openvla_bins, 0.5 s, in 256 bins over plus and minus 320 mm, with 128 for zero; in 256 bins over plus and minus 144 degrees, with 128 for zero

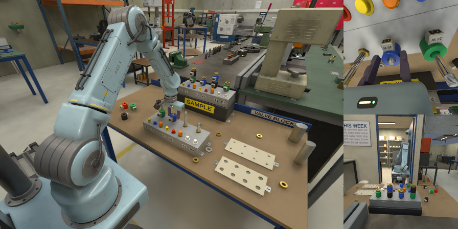R -7 -3 870, 0 83 55, -82 -32 48, 46. Base. Camera 572, 0 -84 -55

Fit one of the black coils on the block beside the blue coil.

125 113 125 127 123 125 165 128 128 128
